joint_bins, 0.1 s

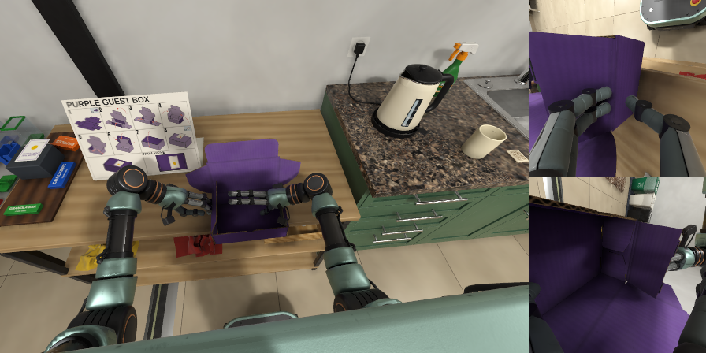R joints 6 -6 86 59 -86 -97, 467 12 898, 8 90 -42, -16 43 89, 126, tips 0 -101 126, 12 102 129, -12 102 129. L joints 11 9 93 49 -101 -80, 474 141 895, 0 -63 -78, 0 78 -63, 18, tips 0 19 145, 12 -16 146, -12 -17 146. Torso joints 780. Base. Head -7 54. Camera 121 -6 1532, 58 -7 -81, -12 -99 0

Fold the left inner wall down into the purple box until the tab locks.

128 128 128 128 128 128 255 128 128 128 128 128 128 128 128 128 128 126 127 126 128 127 53 128 128 128 128 128 128 128 128 128 128 128 128 128 128 128
